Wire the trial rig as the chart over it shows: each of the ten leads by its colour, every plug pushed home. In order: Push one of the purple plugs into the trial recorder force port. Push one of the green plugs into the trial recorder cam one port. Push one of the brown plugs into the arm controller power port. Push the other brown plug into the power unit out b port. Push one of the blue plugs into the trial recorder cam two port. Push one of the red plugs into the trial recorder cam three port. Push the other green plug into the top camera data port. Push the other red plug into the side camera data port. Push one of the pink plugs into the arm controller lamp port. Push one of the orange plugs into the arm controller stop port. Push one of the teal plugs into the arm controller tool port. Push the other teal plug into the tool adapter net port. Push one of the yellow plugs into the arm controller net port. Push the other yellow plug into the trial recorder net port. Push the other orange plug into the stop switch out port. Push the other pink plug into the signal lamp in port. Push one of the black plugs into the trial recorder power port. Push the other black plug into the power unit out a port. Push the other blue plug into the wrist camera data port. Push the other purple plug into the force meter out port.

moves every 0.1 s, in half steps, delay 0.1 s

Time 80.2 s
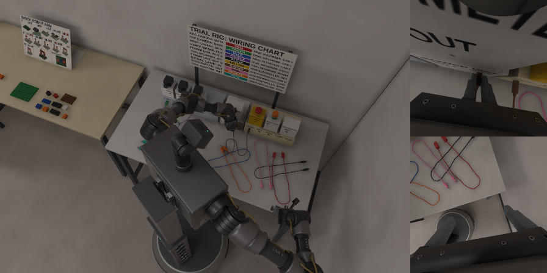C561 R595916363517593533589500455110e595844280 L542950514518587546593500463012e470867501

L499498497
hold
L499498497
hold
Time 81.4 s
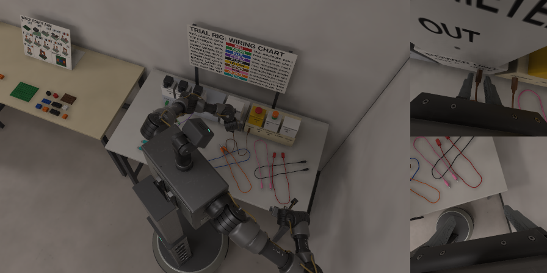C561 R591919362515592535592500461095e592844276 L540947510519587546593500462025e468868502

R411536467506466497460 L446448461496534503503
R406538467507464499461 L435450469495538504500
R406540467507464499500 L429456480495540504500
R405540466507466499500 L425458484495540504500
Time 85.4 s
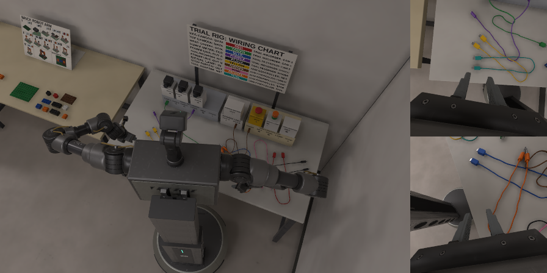C561 R534939414457587523547500588034e619848379 L384916471517593533589500454036e316839424

B500500580
B500500580
B500500576
B500500572
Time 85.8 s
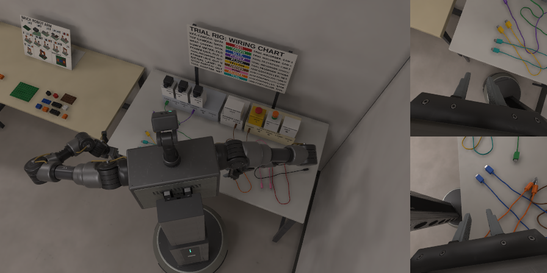C561 R521939430453587512524500597034e612848417 L361916448508593537598500478036e307839385

B500500569
B500500564
B500500559
B500500554
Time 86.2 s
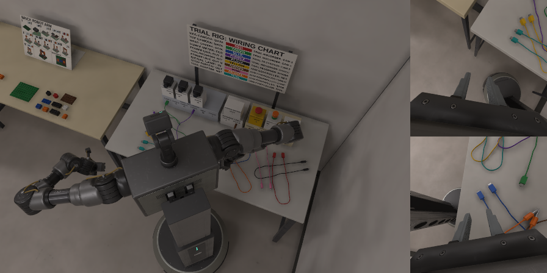C561 R507939440451587502503500600034e598848447 L347916424500593538600500499036e308839351

B500500550
L502500501 B500500544
B500500538
B500500533
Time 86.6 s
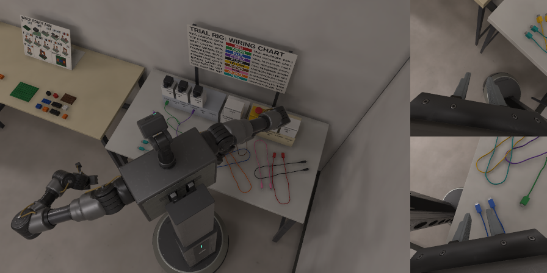C561 R494939446452587493486500599034e582848470 L340916403494593537599500516036e313839323

R503500499 B500500526
B500500519
B500500512
L501500503
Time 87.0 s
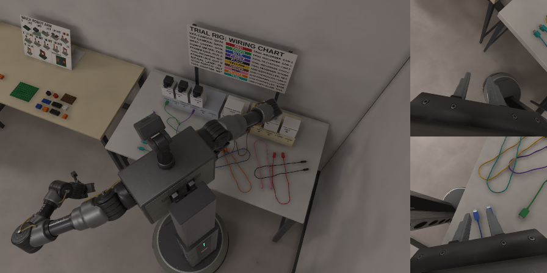C561 R489939448452587490479500598034e576848476 L337916394492593537597500523036e316839315

hold
hold
hold
hold
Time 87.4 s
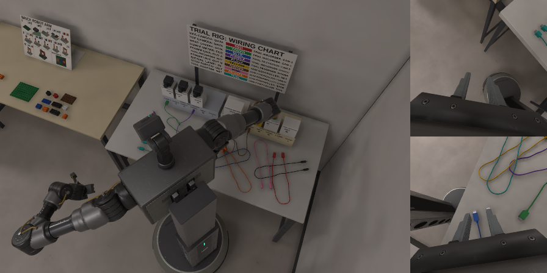C561 R488939448452587490478500598034e575848477 L337916394491593536597500524036e317839314

R505542487500496500500
R509582475499492502500
R510578469499490502500
R511544476499492502500
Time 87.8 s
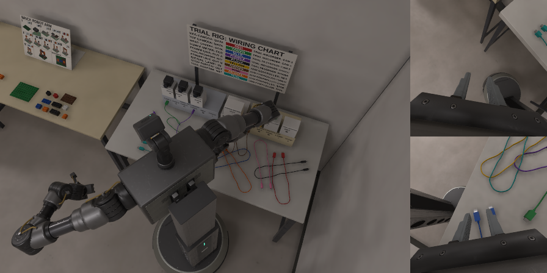C561 R489949445452587488475500597034e574856473 L337916394491593536597500524036e317839314

R506518485
R503506495500498500500
hold
hold
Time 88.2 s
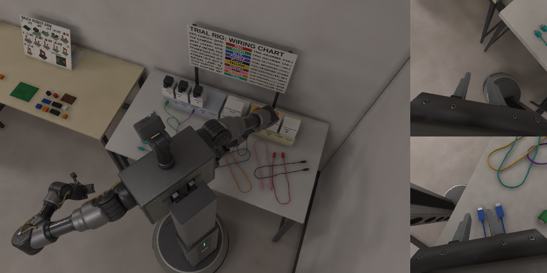C561 R491953442452587486472500596034e574857472 L337916394491593536597500524036e317839314

hold
R500500500
hold
hold
R497526501
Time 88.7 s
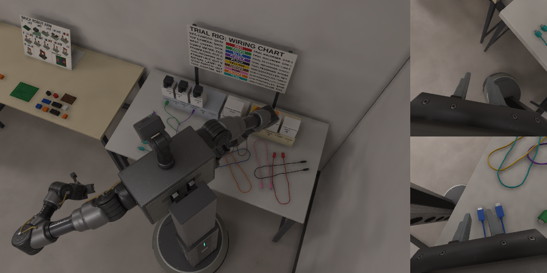C561 R491953442452587486472500596034e574857472 L337916394491593536597500524036e317839314

R498548504500502500500
R498550504
R501538503
R500524500
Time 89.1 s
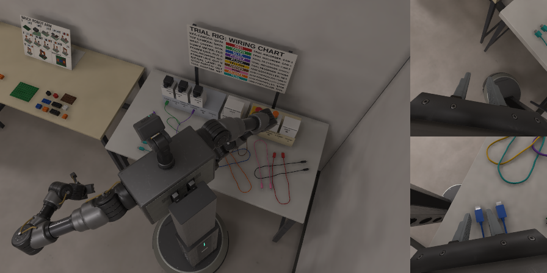C561 R490962443452587486473500596034e572863469 L337916394491593536597500524036e317839314

R501512498
hold
hold
R500500500500500500466
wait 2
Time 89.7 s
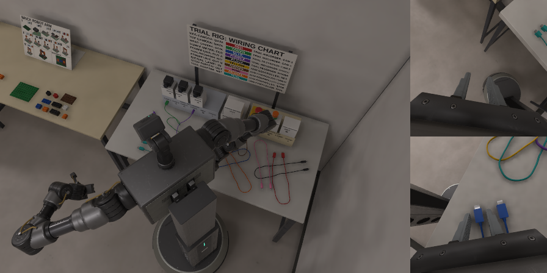C561 R490964443452587486473500596034e571864468 L337916394491593536597500524036e317839314

hold
hold
hold
R499496502
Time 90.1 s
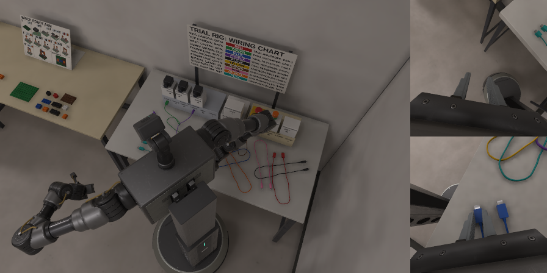C561 R490964442452587486473500596017e571864468 L337916394491593536597500524036e317839314

R495476509499504506500
R490452518498510512500
R482426529497518519500
R473408540495524522500
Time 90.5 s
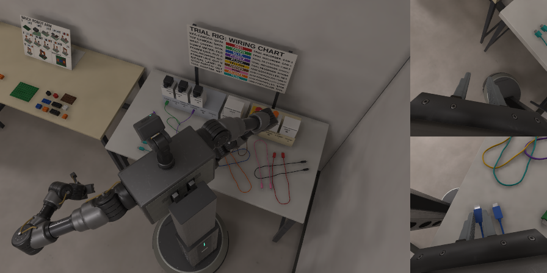C561 R489957445447584488477500597017e573861470 L337916394491593536597500524036e317839314

R469396549496530523500
R464392553498532524500
R464392558499534522500
R465394560500534521500
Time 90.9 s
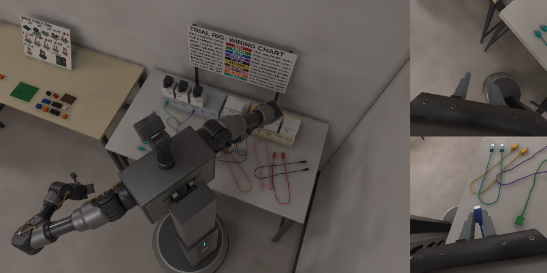C561 R482936455433574499498500600017e577849473 L337916394491593536597500524036e317839314

R464396562503536520500
R463402564504538518500
R464430567503538515500
R466460561502536513500
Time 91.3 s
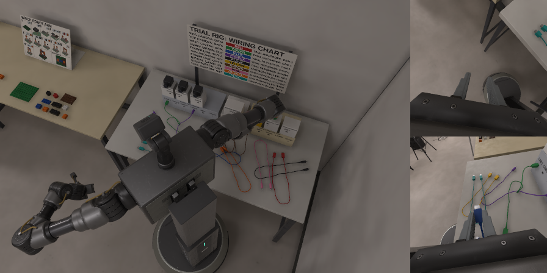C561 R474914470426564520526500596017e579841476 L337916394491593536597500524036e317839314

R479484539502524508500
hold
R501500503
R500500500
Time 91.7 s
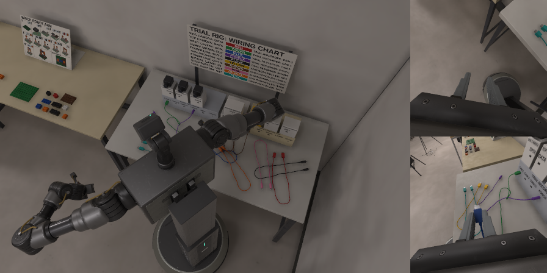C561 R472912475426561529536500593017e579845474 L337916394491593536597500524036e317839314

hold
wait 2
R498500499
hold
hold
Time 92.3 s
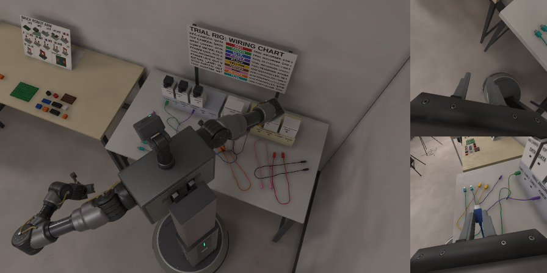C561 R471912475426561529536500593017e579845474 L337916394491593536597500524036e317839314

hold
R486502526502516501500
R474508552503532504500e481566481
R469514565503540504500
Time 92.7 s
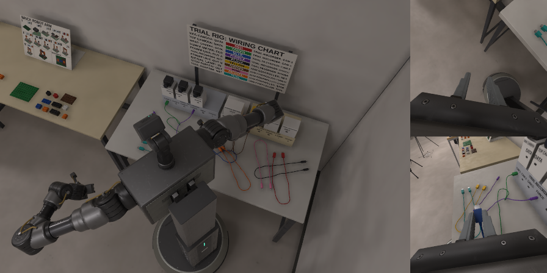C561 R469913479429560537546500589017e577852472 L337916394491593536597500524036e317839314

R469520565503540504500
R469524565502540501500
R470526563499540497500
R472528564497542496500
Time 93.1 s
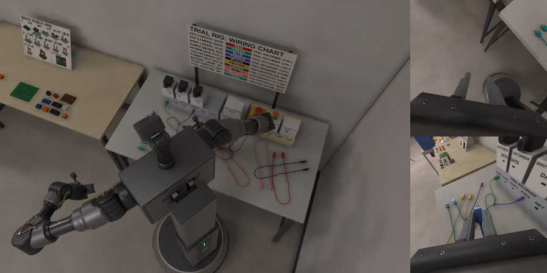C561 R463917491439559553566500575017e571866467 L337916394491593536597500524036e317839314

R473530563497540496500
R473530563496540495500
R474530561494540494500
R474532561491540495500e385578469
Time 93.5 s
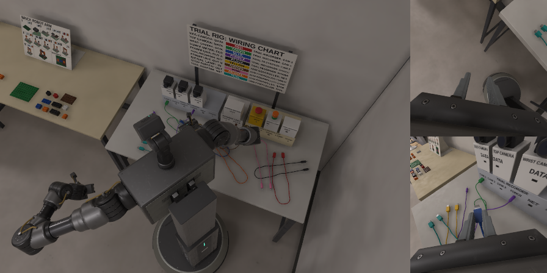C561 R458923504458562566584500554017e555885459 L337916394491593536597500524036e317839314

R472532560489540494500e374566481
R472532560488538493500e367552493
R473534558487538495500e368536503
R474534556487538495500
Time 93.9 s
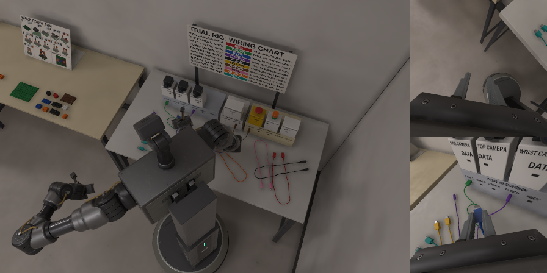C561 R451930517481569569597500526017e525900455 L337916394491593536597500524036e317839314

R474534556486538497500
R473534554485538499500
R475534555485538499500
R474534556484536500500
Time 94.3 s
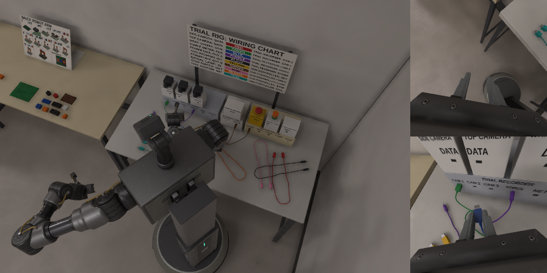C561 R446937529500576564600500499017e501901459 L337916394491593536597500524036e316839314

R475536555484536500500
R477538551483534502500
R479540550484534505500
R486538547486530504500
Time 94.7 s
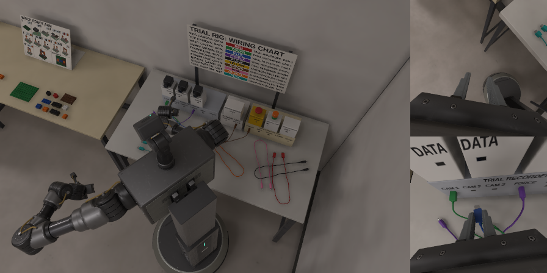C561 R441946540514584553597500474017e481896462 L337916394491593536597500524036e316839314

R493530542489524503500
R500518537
R505506528498504504500
R506500515
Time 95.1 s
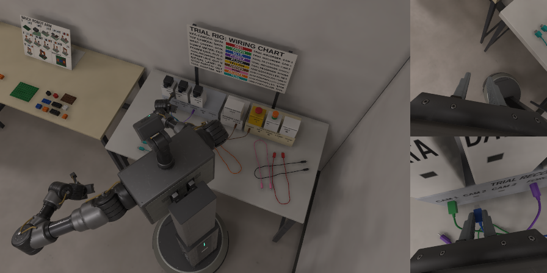C561 R440950547518587546593500464017e473892465 L337916394491593536597500524036e317839314

hold
hold
hold
hold
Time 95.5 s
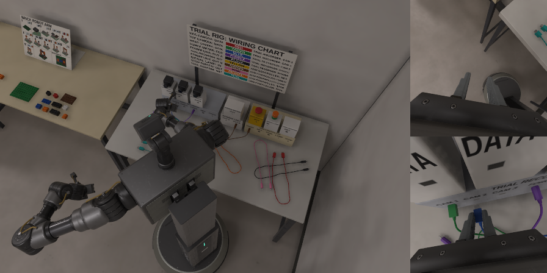C561 R440950548518587546593500464017e473892466 L337916394491593536597500524036e317839314

R502500501
hold
hold
hold
R505500507
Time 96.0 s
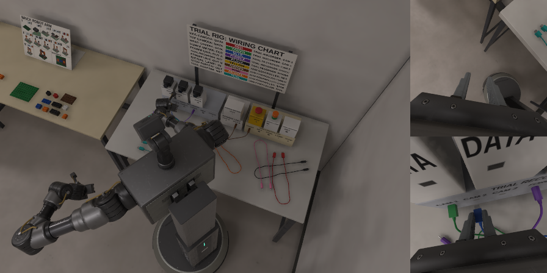C561 R441950548518587546593500464017e473892466 L337916394491593536597500524036e317839314

R510500515
R511498517
R507498515
R506498515
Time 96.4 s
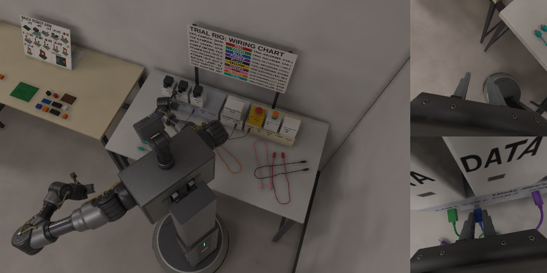C561 R442950551518587546593500464017e474891467 L337916394491593536597500524036e317839314

R507500517
R509500521
R510500524
R510500524
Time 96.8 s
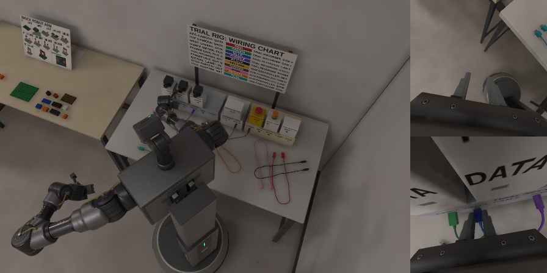C561 R443950552518587545593500464017e473890468 L337916393491593537597500524036e317839314

hold
R507500517
hold
hold
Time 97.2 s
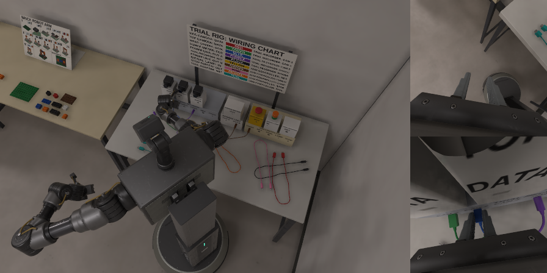C561 R443950553517588545593500464017e473890469 L337916393491593537597500524036e317839314

R503500506
R499500497
R498500495
hold
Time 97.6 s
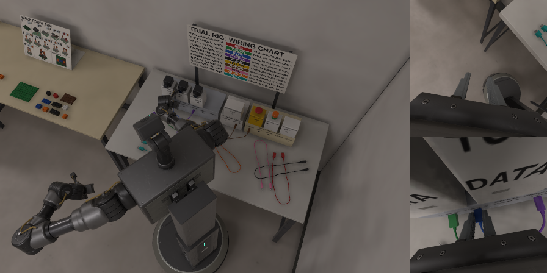C561 R443950553518587546593500464017e473890468 L337916394491593536597500523036e316839314

hold
R497500496500500500514 L500500496
R497500496498500499513
hold
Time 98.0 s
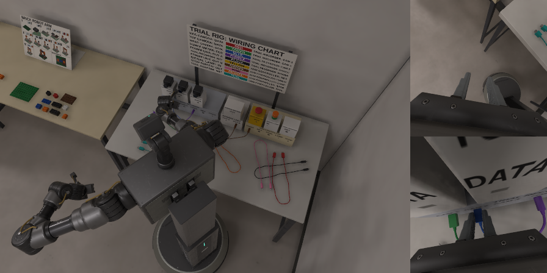C561 R443950553518587547593500464018e473890468 L337916394491593536597500523036e316839314

hold
R499496497
R497480485503500499500
R495462468504498497500
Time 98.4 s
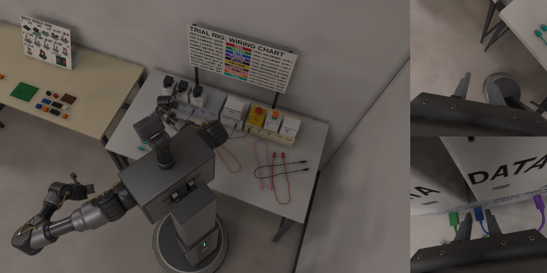C561 R442948551518587547593500464030e474891468 L337916393491593536597500524036e317839313

R498452453509488496500 L499500502
R499450447516478495503e567526493
R506464444518472496500 L502498501
R509476446518470496500
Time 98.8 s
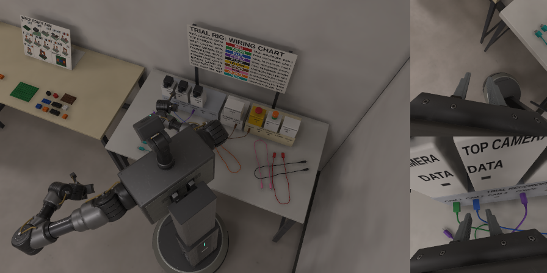C561 R442939543515582555597500474033e481894466 L337917394491593536597500524036e317839314

R513488450518470496500
R514494453520472497500 L500500500
R515496456520472497500
R515496456522472498500
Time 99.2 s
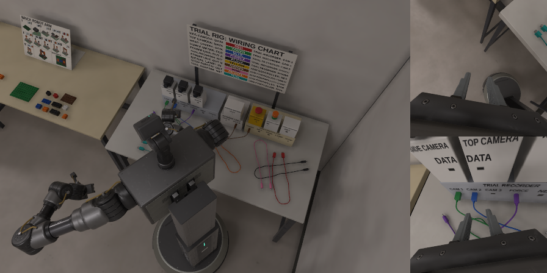C561 R444937532503573568600501495033e497899462 L337916394491593536597500524036e316839314

R514498458521470500500
R513500459520470502500
R510500465519474503500
R509500471514480503500
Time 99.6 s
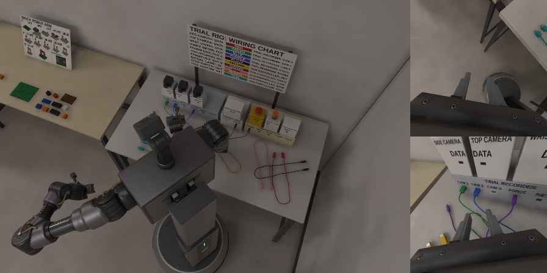C561 R447937523487562577599500517033e518902454 L337916394491593536597500523036e317839314

R505500482508488502500
hold
hold
hold
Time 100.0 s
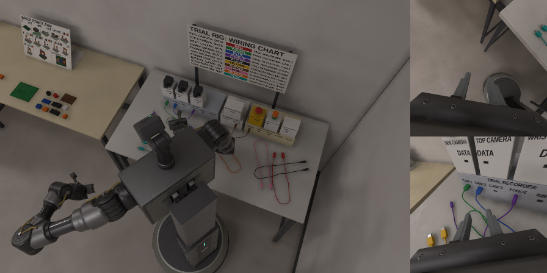C561 R448937520482559579597500522033e522902453 L337916394491593536597500524036e317839314

hold
hold
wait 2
R502500501
hold
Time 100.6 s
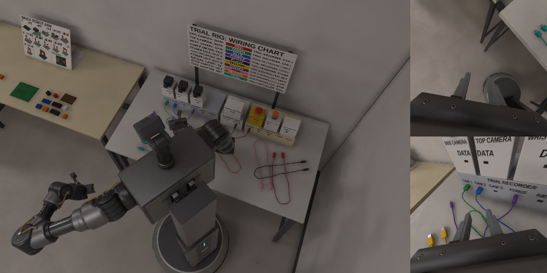C561 R448937521482559579597500522033e522902453 L337916394491593536597500524036e317839314

hold
hold
B500500498
B500500492
B500500483
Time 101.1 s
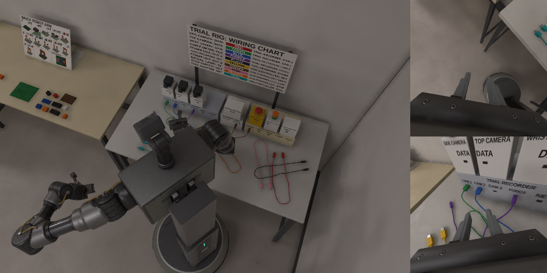C561 R449937521482559579598500522033e523902453 L337916394491593536597500523036e316839314

R500500500 B500500473
R502500501e505496507 L501500503 B500500464
B500500455
R504500502 B500500448
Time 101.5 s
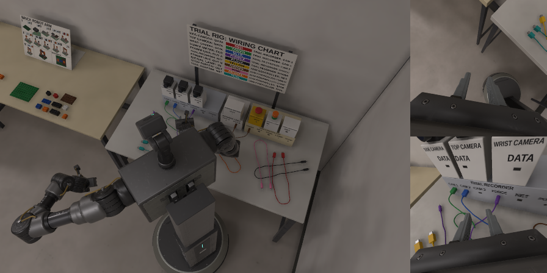C561 R462936522490559580599500513033e529901449 L340916406495593537599500514036e313839326

L502500501 B500500441
R503500499 B500500436
B500500431
L502498501 B500500426
